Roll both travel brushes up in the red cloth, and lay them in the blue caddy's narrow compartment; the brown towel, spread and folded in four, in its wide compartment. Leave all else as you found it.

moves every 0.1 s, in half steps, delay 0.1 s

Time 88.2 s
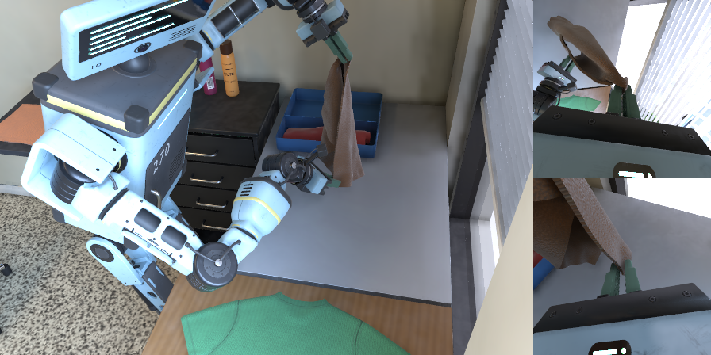C541 R531729500567564538549500413005e454705416 L538640514555582484580443481004e494622594

hold
hold
hold
hold
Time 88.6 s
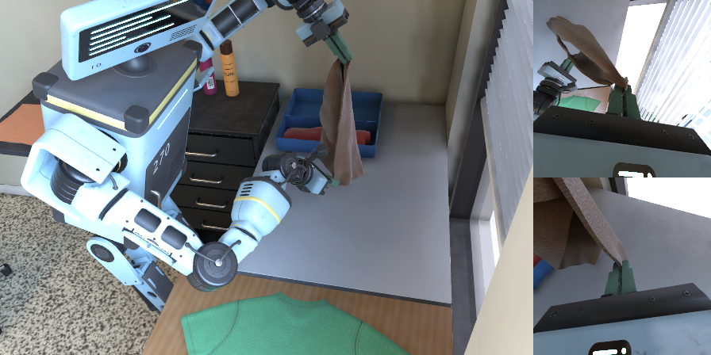C541 R531729500567564538549500413003e454705416 L538640514555582484580443481004e494622594

hold
hold
hold
hold
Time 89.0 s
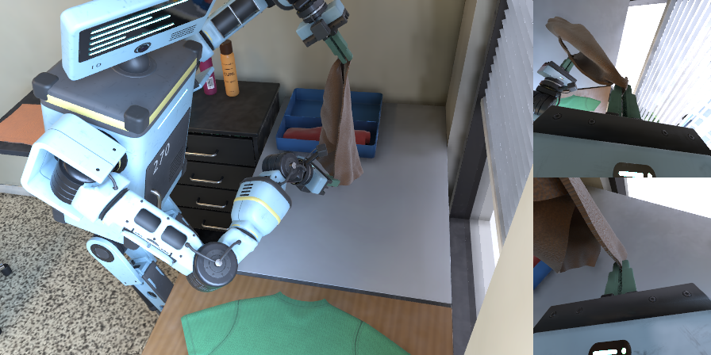C541 R531729500567564538549500413003e454705416 L538640514555582484580443481004e494622594

hold
hold
hold
hold
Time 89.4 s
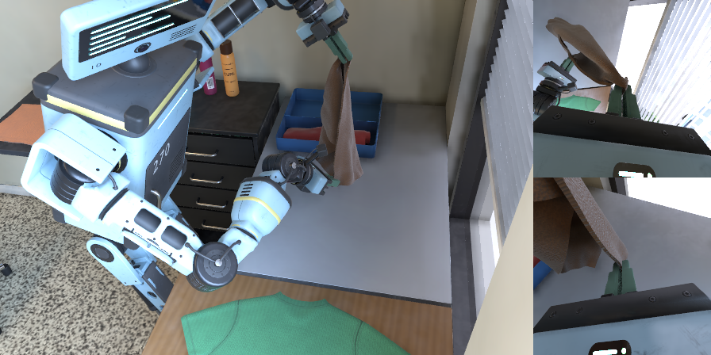C541 R531729500567564538549500413003e454705416 L538640514555582484580443481004e494622594

hold
hold
hold
hold
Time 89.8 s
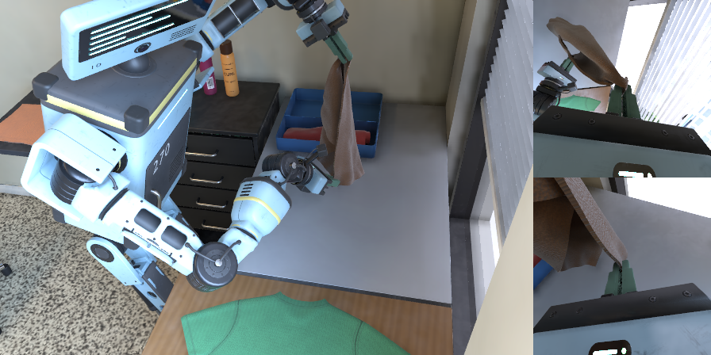C541 R531729500567564538549500413003e454705416 L538640514555582484580443481004e494622594

hold
hold
hold
hold
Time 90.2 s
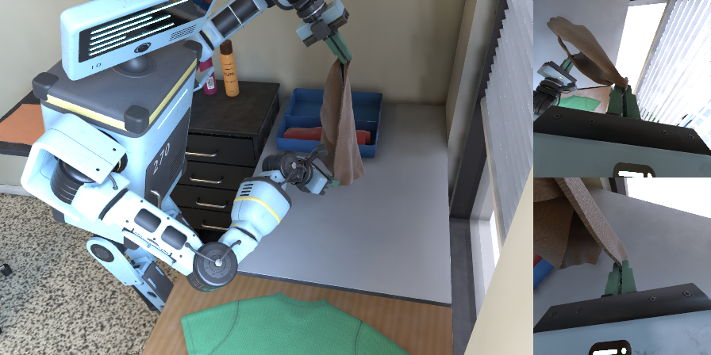C541 R531729500567564538549500413003e454705416 L538640514555582484580443481004e494622594

hold
hold
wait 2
R503490493494500499500 L507508503505510497500
R507478481486498497500 L513518506512520492500
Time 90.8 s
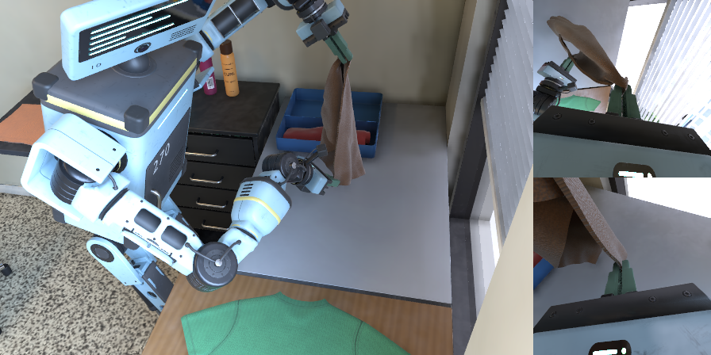C541 R531729500567564538549500413003e454705416 L538640514555582484580443481004e494622594

R514460467478494495500 L525534510524534489500e498512516
R518444455470492494500 L533546514533548485500
R521434448464490492500e533426474 L538554514537556483500
R524432446461490495500 L541558516540558481500
